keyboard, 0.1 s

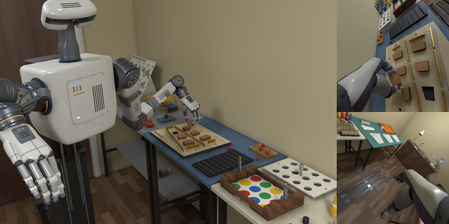R -290 382 634, 0 100 0, 76 0 -65, 96, tips 15 -12 123, 21 106 124, 4 106 125, -13 107 122, -28 104 102. L 90 666 1694, 0 99 13, -77 -9 63, 29, tips 15 -24 124, 24 -68 125, 6 -68 125, -10 -42 56, -22 -41 51. Base. Camera 751, -2 34 94, 100 5 0

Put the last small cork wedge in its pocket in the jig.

L> a20 f3 s1 i1 e7 x15
